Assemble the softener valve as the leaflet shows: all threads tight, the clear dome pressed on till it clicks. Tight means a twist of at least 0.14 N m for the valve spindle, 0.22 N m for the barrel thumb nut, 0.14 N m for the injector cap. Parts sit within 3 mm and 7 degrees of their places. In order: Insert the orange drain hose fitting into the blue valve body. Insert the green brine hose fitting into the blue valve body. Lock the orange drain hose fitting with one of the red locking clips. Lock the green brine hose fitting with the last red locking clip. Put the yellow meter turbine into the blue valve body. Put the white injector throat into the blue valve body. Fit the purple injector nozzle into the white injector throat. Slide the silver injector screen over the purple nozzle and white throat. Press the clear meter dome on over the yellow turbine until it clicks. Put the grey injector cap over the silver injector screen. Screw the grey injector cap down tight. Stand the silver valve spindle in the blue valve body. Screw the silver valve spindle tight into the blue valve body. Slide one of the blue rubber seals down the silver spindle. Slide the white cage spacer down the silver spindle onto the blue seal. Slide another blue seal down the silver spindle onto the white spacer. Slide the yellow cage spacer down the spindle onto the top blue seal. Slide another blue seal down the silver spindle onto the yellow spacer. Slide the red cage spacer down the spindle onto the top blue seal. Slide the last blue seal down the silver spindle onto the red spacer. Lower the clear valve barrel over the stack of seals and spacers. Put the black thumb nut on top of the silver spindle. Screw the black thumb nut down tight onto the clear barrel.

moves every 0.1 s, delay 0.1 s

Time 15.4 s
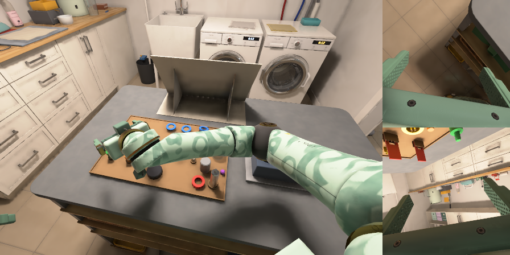C544 R443592341438542566427500431110e548580321 L377614280481591538590500543110e376570188 E475544

R500491500500498500460
R501504500500493500460
R501523500500488500460
R502533500500486500465
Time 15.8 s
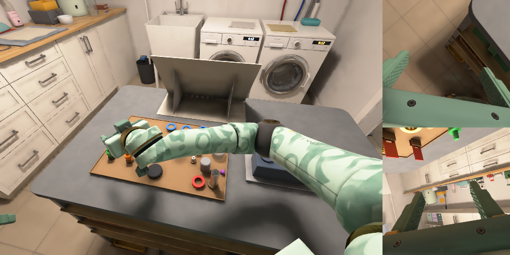C544 R443592341434542562432500427059e549578322 L377614280481591538590500543110e377570188 E475544

R502533500500486500500
R502526499500489500500
R502517499500493500500
R501508499500496500500
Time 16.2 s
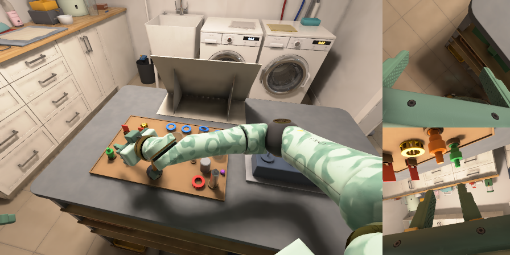C544 R443604341424542549446500416035e557578323 L377614280481591538590500543110e376570188 E475544

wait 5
R500500499
hold
hold
hold
R499507499
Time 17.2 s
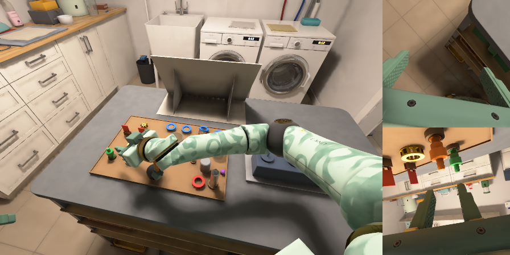C544 R443606341423542548447500415035e558578323 L377614280481591538590500543110e376570188 E475544

R499515499
R500521499
R501523499
R501522499
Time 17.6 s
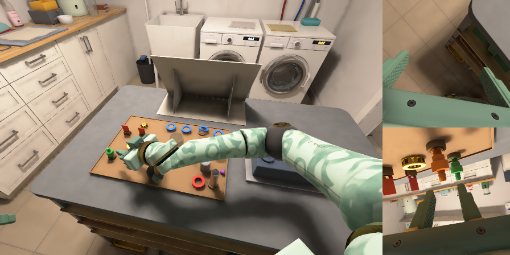C544 R443611341423542548447500415035e558581321 L377614280481591538590500543110e376570188 E475544

R500517499
R500509499
R500502499500500500482
R501500500
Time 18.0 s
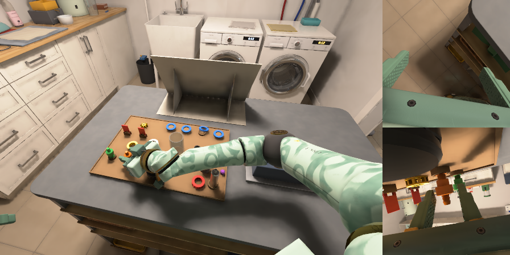C544 R443619341423542548447500415035e557585319 L377614280481591538590500543110e376570188 E475544

hold
hold
R500499500
R500491500500500500492
R501481500
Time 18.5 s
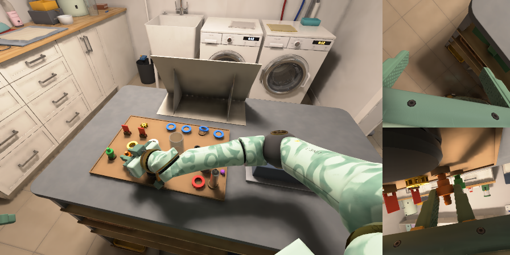C544 R443619341423542548447500415024e557585319 L377614280481591538590500543110e376570188 E475544

R506468501498501499500
R514460503496503498500
R533463507491507495500
R552471510486511492500
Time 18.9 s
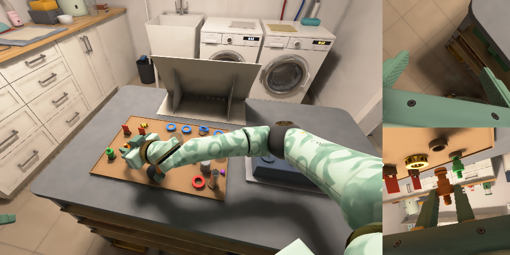C544 R446607341424545548446498416024e560578323 L377614280481591538590500543110e376570188 E475544

R562475511483513490500 L501499500
R564477511483513489500
R564477511483513489500
R564477510482514489500
